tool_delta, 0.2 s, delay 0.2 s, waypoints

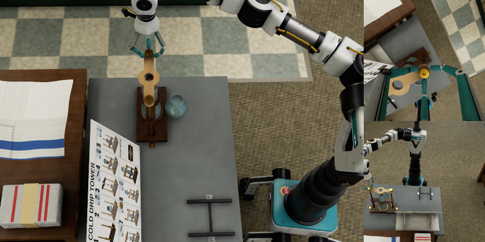R -81 1301 909, 0 100 0, 85 0 53, 36, tips 0 -25 199, 22 12 199, -21 12 199. Camera 1614, 3 90 44, 100 -3 0

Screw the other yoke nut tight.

R500499499500500366499t500500500i500500501m500499500
